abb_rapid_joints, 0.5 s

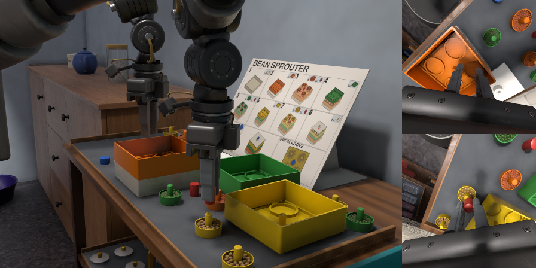R joints 118 43 -122 130 -68 8 -141, 418 -294 87, 0 0 -100, 73 69 0, 18. L joints 115 2 -107 109 -67 18 147, 434 14 122, 0 0 -100, 77 63 0, 25. Torso joints 644. Camera 99 -833 341, 47 85 -24, 88 -48 1
T_ROB_R: MoveAbsJ [117.9,43.3,-121.6,129.9,-68.5,7.9,-140.8], vmax, fine, tool0;
T_ROB_R: g_MoveTo 17.8;
T_ROB_L: MoveAbsJ [115.1,1.7,-107.1,108.9,-66.6,18.4,146.6], vmax, fine, tool0;
T_ROB_L: g_MoveTo 24.7;
Set_torso [643.8];

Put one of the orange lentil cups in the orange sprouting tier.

T_ROB_R: MoveAbsJ [118.1,25.0,-113.3,126.7,-66.1,13.8,-121.3], vmax, fine, tool0;
T_ROB_R: g_MoveTo 0.0;
T_ROB_L: MoveAbsJ [114.6,18.0,-112.5,120.4,-65.8,12.9,127.1], vmax, fine, tool0;
Set_torso [642.9];
